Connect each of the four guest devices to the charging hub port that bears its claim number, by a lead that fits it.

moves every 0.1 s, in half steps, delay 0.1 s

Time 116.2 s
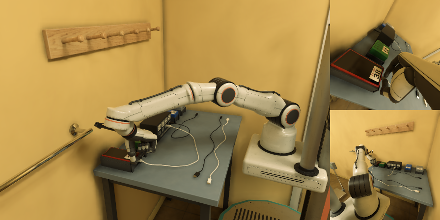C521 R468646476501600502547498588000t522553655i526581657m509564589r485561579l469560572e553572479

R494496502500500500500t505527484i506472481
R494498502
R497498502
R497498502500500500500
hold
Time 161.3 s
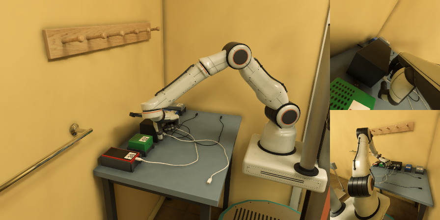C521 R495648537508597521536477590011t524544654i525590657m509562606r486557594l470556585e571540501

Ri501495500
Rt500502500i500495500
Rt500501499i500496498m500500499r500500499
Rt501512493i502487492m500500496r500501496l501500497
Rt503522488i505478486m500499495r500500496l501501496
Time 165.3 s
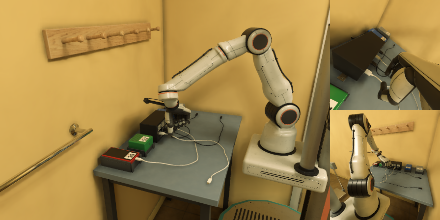C521 R507642532499600500537500593013t524542655i524591656m509562605r486557593l470556584e590526505

R508494514500506500500t500503500i500498500
R516488530500514500500t500503499i500498499
R526482556500522500500t501509497i502491497m500500497r500501497l501500497
R535478574500530500500t500501499i500498499m499500500r499500500l501500500
R540480583500534500500t501506498i501493498m500500498r500500498l500500498
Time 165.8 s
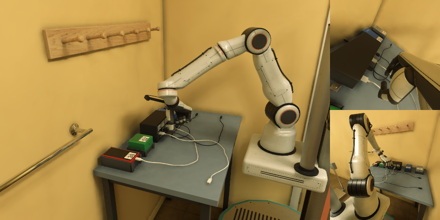C521 R510640539500600500546500589008t525546654i525588655m509562604r486557593l470556584e591526507

R540486586500536500500t499496502i499503502m500500502r500500502l500500502
R541492587502536499500
R541494585502536499500
R540496583502536499500
R541498587502536499500
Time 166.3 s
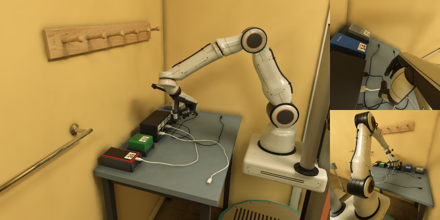C521 R520636562499600499573501568009t524545655i525588656m509562605r486557593l470556585e591526516

R541500587502536499500
R541500585502534499500
R540500583502534499500
R540498583502534499500
R540502583502536499500
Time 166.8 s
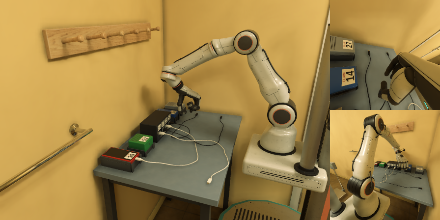C521 R531636586500600499592501539009t524545655i525588656m509562605r486557594l470556585e588530528

R540504586503536500500
R538510584503534500500
R540516583500534500500
R541526585500534500500
R537530576502532499500
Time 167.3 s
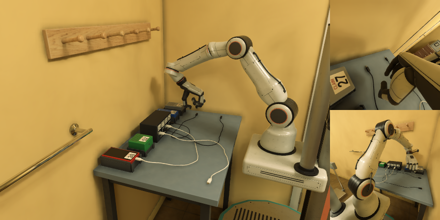C521 R542639610500600499600500506009t524545655i525588656m509562605r486557594l470556585e585538543

R529526559503526500500
R517520538503516500500
R510508515
hold
R502496499501500502500
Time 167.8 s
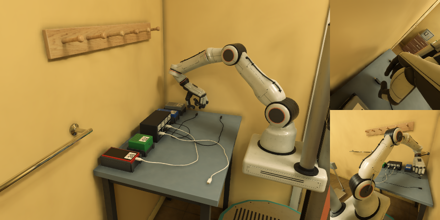C521 R548645624500600500599500486009t524545655i525588656m509562605r486557594l470556585e583547555

hold
R500500500
R499508498
R500518500
R501532502500502500500
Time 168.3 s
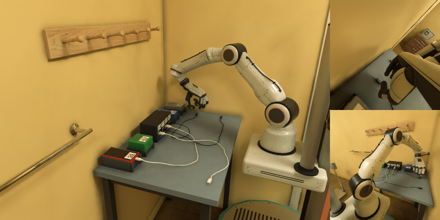C521 R548646624499600500599501486009t524545655i525588656m509562605r486557594l470556585e583547555

R501540502500504500500
R500536500
R502528499
R502520499
R502514499
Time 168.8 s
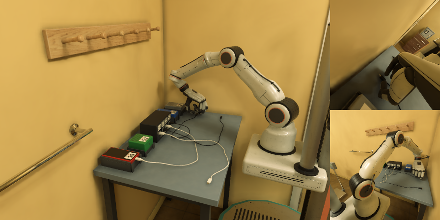C521 R548655625500600500599500484009t524545655i525588656m509562605r486557594l470556585e581551557

R502506499
hold
hold
Rt500507500i500496501
hold
Ri500496501
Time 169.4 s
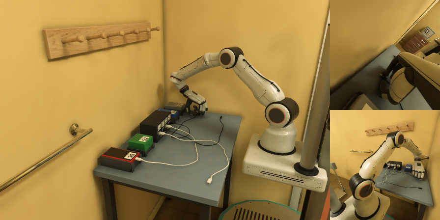C521 R548657625500600500599500484005t524548655i525586656m509561605r486557594l470556585e581551558

Rt500503500i500496501
Ri500496501
Rt500502500i500495501
Rt501503497i501496497m500500499r500500499l500500499
Rt502509494i502491494m500500496r500500496l501500496
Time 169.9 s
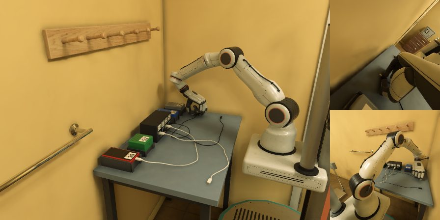C521 R548657625500600500599500484000t524552655i526581657m509561605r486557594l470556585e581551558

Rt503515492i503487492m500500495
Rt502513493m500500495r500500496l501501496
Rt502514494m500500495r500500496l501501496
Ri502487494m500500496r500500496
Rt503514494m500500496r500501496l500501497
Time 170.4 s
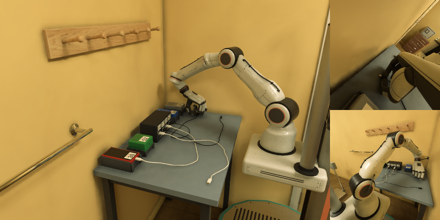C521 R548657625500600500599500484000t524553653i527580655m509562598r486557587l470557579e581551558

Rm500500496r500501496l500501497
hold
Rt503515493m500500496r499501496l500501497
hold
R500500497m500501497r499501497l500501498
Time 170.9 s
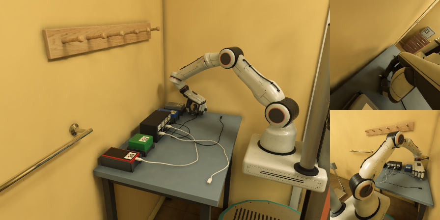C521 R548657625500600500599500484000t524553654i527580655m509562592r486558582l470558574e581551558

Rm500502498r500502498l500501498
hold
hold
R500492497
R502480496
R498458491500498500500
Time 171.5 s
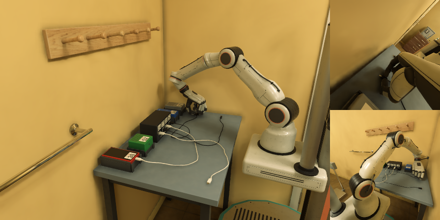C521 R548656624500600500599500484000t524553654i527580656m509564589r486560579l469559572e581551557

R493442478500494500500
R479446450500484500500
R468458424500476500500
R461470408502472499500
R461478406502472499500
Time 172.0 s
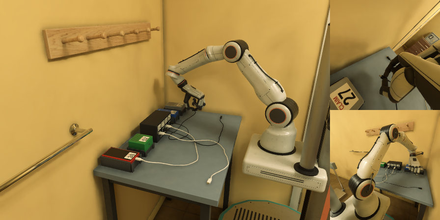C521 R542644612499600500600501499000t524553654i527580656m509564589r486560579l469559572e583542548

R463486407499472498500
R461492408497470500500
R460496407497470500500
R460498404500470500500
R460498404500470500500
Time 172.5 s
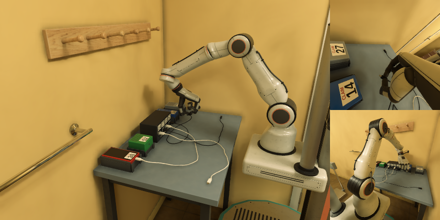C521 R531641586500600500596500527000t524553654i527580656m509564589r486560579l469559572e584534532

R460498404498470501500t504514493r499501500
R461498408498472501500
R461498408498472501500
R460498404497470500500
R461498406497470500500
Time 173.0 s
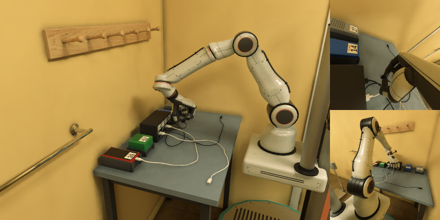C521 R520641559500600501585499553000t524553654i527580656m509564589r485561579l469559572e584530519

R461498408498470501500
R462498410498470501500
R461498408498472501500
R461500408497472502500
R461502406497470502500
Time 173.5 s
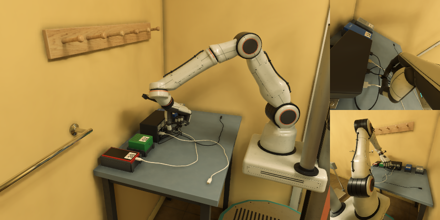C521 R508641534500600501567499574000t524553654i527580656m509564589r485561579l469559572e582531508

R461504406498470501500
R461510408498470501500
R458516414498470501500t505515493
R452518436498476501500
R447518458498482501500
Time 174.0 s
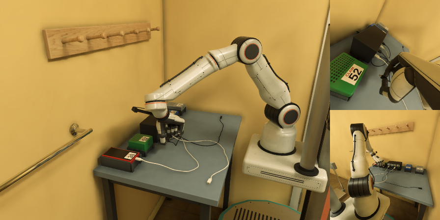C521 R497645508500600501543498590000t525553654i527580656m509564589r485561579l469559572e578534497

R453514486498492501500
R464508503500498500500
R482500509
R497498505
hold
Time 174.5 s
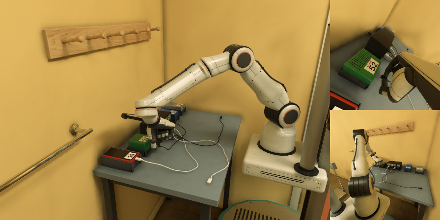C521 R487647505501600502538498593000t525553654i527580656m509564589r485561579l469559572e570541493

R502498503500500503500
hold
hold
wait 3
R504496502
hold
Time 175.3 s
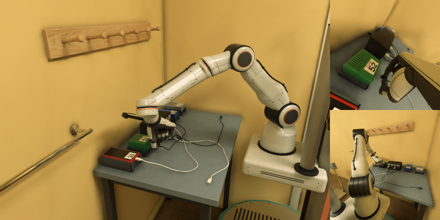C521 R487647505500600502538498593000t525553654i527580656m509564589r485561579l469559572e571541493

hold
hold
R493498501500498500500
R484498502
R484498505
R488498504
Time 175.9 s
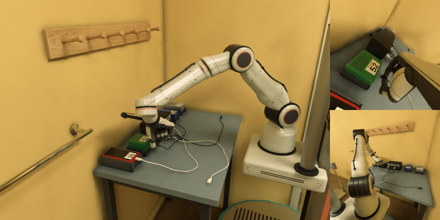C521 R486647506500600502537498593000t525553654i527580656m509564589r485561579l469559572e570542493

R491498505
R491498505
R492498503500502500500
R492496503
R495496504
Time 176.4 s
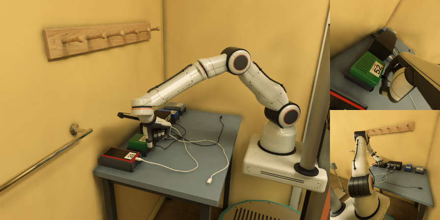C521 R482647507501600502538498593000t525554654i527580656m509564589r485561579l469559572e568544494

hold
R500498503
hold
Rt504517491i502483490l500500501
Rt506524486i504477485
R500498503t506525485
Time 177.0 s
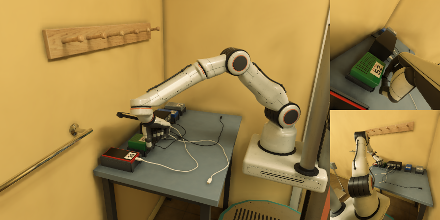C521 R482647507501600502538498593000t525554654i526580656m509564589r485561580l469559572e567544494

R498498504498502501500t506527484i506475484l501500500
R494496505498504501500
R492496506500504500500
R491496507500504500500
R488496507
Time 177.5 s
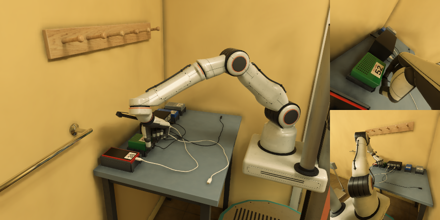C521 R481647507501600501540498592000t525554654i526580656m509564589r485561580l469560572e566545494

R488496507501502502500
R486496508501502502500
R486496508t505520489i504480488
R489496506500500500500t502507497i501492496
R495496504t501499500i500500499
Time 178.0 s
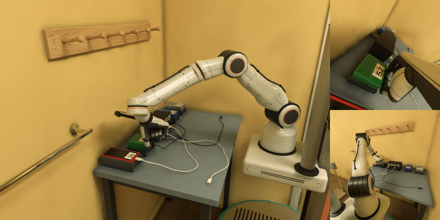C521 R480647508500600502542498591000t524555654i526581657m509564589r485561580l469560572e565547494

R497496502t501498500i499501499
R500498500t501497500i500501499
R503498500t501497500i500501499
R504496499t501493501i500505500m500499502r500499502l500499502
R507488499t500492501i499506500m500499508r500498506l500500504
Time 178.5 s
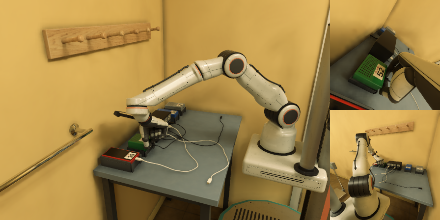C521 R479647508500600502542498591000t524552654i525584656m509564589r485561580l469560572e565547494

R510480497t500492500i499504500m500499508r500498505l500499505
R527474492498496501500t500497500m500500509r500498509l502497508
R542472485498492501500t499500500i500499500m500500508
R554476481498492501500t500502500m500500503r500499507l501499503
R558484477m500500503r500500503l500500503
